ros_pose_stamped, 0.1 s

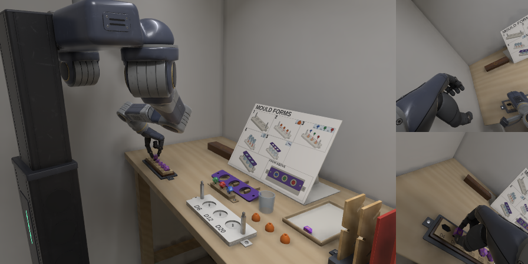R 385 244 49, 0 0 -100, 97 -26 0, 5, tips 16 33 125, 16 61 126, 7 45 62, -10 43 56, -22 42 51. L 383 380 451, 0 -2 -100, -100 3 0, 54, tips 15 -12 124, 21 -81 126, 4 -82 125, -13 -82 122, -28 -84 109. Base. Camera -291 -759 469, 66 70 -26, 73 -69 -1
right_pose: {position: {x: 0.3851, y: 0.2435, z: 0.0490}, orientation: {x: -0.793, y: -0.609, z: 0.000, w: 0.000}}
right_gripper: {position: 0.0053}
right_thumb: {thumb_x: 0.0160, thumb_y: 0.0327, thumb_z: 0.1246}
right_index: {index_x: 0.0159, index_y: 0.0608, index_z: 0.1258}
right_middle: {middle_x: 0.0067, middle_y: 0.0453, middle_z: 0.0624}
right_ring: {ring_x: -0.0103, ring_y: 0.0432, ring_z: 0.0556}
right_little: {little_x: -0.0216, little_y: 0.0419, little_z: 0.0510}
left_pose: {position: {x: 0.3831, y: 0.3799, z: 0.4515}, orientation: {x: 0.697, y: -0.717, z: 0.008, w: 0.007}}
left_gripper: {position: 0.0544}
left_thumb: {thumb_x: 0.0150, thumb_y: -0.0120, thumb_z: 0.1244}
left_index: {index_x: 0.0212, index_y: -0.0812, index_z: 0.1256}
left_middle: {middle_x: 0.0042, middle_y: -0.0816, middle_z: 0.1250}
left_ring: {ring_x: -0.0126, ring_y: -0.0819, ring_z: 0.1217}
left_little: {little_x: -0.0277, little_y: -0.0837, little_z: 0.1088}
base: {forward: 0.0000, left: 0.0000, turn_left: 0.000}

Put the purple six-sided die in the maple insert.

right_pose: {position: {x: 0.3843, y: 0.2425, z: 0.0482}, orientation: {x: -0.793, y: -0.609, z: 0.000, w: 0.000}}
right_gripper: {position: 0.0000}
right_thumb: {thumb_x: 0.0171, thumb_y: 0.0426, thumb_z: 0.1217}
right_index: {index_x: 0.0175, index_y: 0.0507, index_z: 0.1230}
right_middle: {middle_x: 0.0067, middle_y: 0.0453, middle_z: 0.0623}
right_ring: {ring_x: -0.0106, ring_y: 0.0436, ring_z: 0.0553}
right_little: {little_x: -0.0211, little_y: 0.0418, little_z: 0.0509}
left_pose: {position: {x: 0.3831, y: 0.3799, z: 0.4515}, orientation: {x: 0.698, y: -0.716, z: 0.008, w: 0.007}}
left_gripper: {position: 0.0547}
left_thumb: {thumb_x: 0.0150, thumb_y: -0.0121, thumb_z: 0.1244}
left_index: {index_x: 0.0212, index_y: -0.0811, index_z: 0.1256}
left_middle: {middle_x: 0.0043, middle_y: -0.0822, middle_z: 0.1250}
left_ring: {ring_x: -0.0126, ring_y: -0.0816, ring_z: 0.1217}
